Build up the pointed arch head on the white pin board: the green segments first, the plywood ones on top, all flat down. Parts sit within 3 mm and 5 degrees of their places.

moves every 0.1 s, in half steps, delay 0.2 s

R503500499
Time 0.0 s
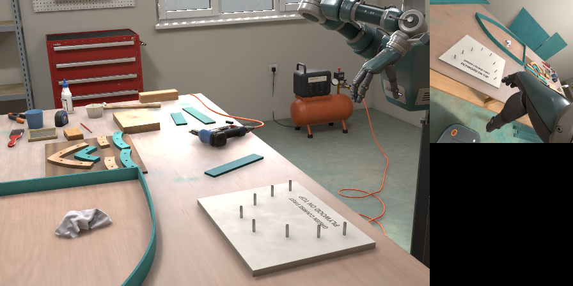C519 R614597619500600500402500481096t515488623i521606624m504606625r487607622l472604602e580535682

hold
Ri501500500r500489501l500498501
R502500501i502500500m501500500r500458494l502476507
Ri502500500m502500500r502437467l506446496
Rm502500500r503451448l507440468
Rl505463455
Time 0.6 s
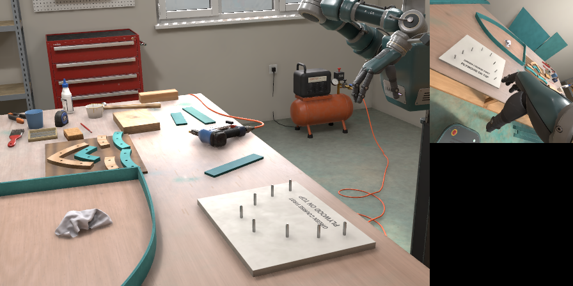C519 R614597619500600500402500481096t515488623i523605624m505606625r487576620l473588608e580535682

Rl501490466
Rl500500486
Rr500500495l500501494
B500498503
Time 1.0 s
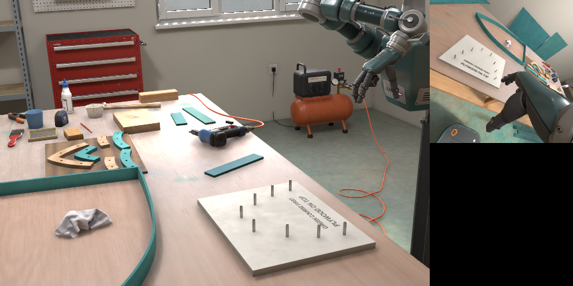C519 R614597619500600500402500481096t515488623i523606624m506606625r490540571l479538566e580535682

B501494510
B503488521
B505482532
B507476542
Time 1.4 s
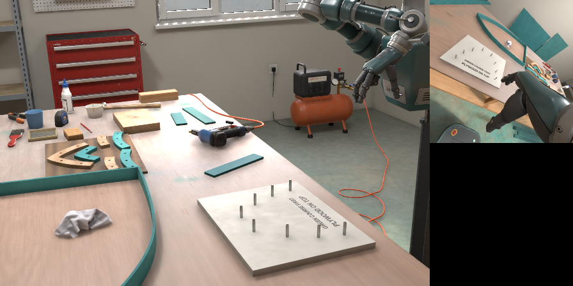C519 R615597619500600501402500480096t515488623i523606624m506606625r490540566l479539560e580535682

B509471551
B511467559
B512463566
B513460572
